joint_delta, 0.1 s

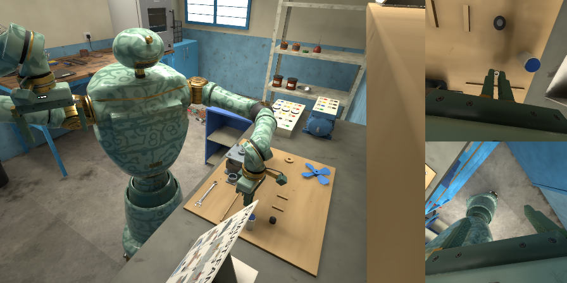R joints 154 64 -93 122 -105 148 -173, 318 -278 316, 0 0 -100, 0 -100 0, 110. L joints 97 32 -81 83 -135 117 34, 583 179 60, 0 0 -100, 39 -92 0, 9. Torso joints 238. Base. Camera 946 -193 633, -71 44 -56, 51 86 3

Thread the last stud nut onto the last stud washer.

R499501500501500499501500 L489568550593464573703498 B500500500
